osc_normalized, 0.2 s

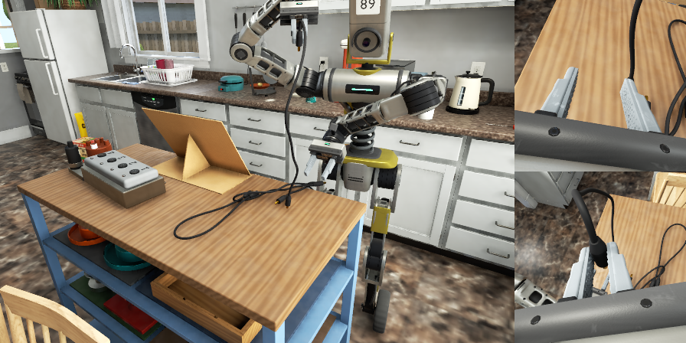R 391 -146 1421, 69 25 -67, 34 -94 0, 17. L 418 -73 1022, 85 -14 -50, -17 -99 0, 50. Base. Camera 1364 180 1471, -82 -40 -41, -42 91 -3

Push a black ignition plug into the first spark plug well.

[0.000, 0.000, 0.000, 0.000, 0.000, 0.000, 1.00, 0.000, 0.000, 0.000, 0.000, 0.000, 0.000, 0.09, 0.000, 0.000, 0.000]
